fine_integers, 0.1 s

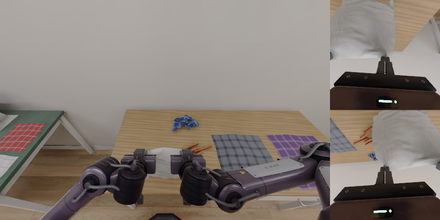R 366 -73 1145, 71 0 -71, 0 100 0, 2. L 368 87 1144, 71 0 -71, 0 100 0, 2. Base. Head 0 45. Camera 134 2 1634, 71 0 -71, 0 -100 0
36588,-7311,114450,17,23546,0,211,36753,8734,114363,-14,23558,-15,200,0,0,0,-16,7859

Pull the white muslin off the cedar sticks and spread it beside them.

36593,-7250,114439,32,23548,20,360,36776,8817,114344,-7,23562,14,344,-1963,3612,1,-6,7856
